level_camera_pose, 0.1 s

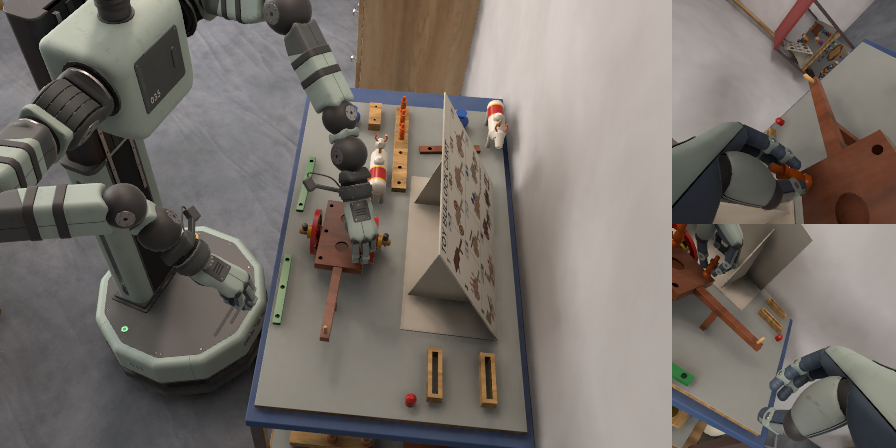R -157 986 615, 8 100 -3, 94 -8 -32, 18, tips 13 24 105, 19 55 106, 5 54 106, -9 33 55. L 59 1056 764, 6 99 -15, -23 16 96, 7, tips 12 -29 105, 20 -49 105, 5 -50 106, -8 -35 51. Base. Camera 1171, 1 78 62, 100 -2 0
R461747404508600497594492468018t500500500i500500500m500500500r500500500 L515764441506599485477516596007t500500500i500500500m500500500r500500500 B500500500

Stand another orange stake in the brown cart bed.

Rm499499500 L515764441506599485477516596000t500498500i500501500m500501500
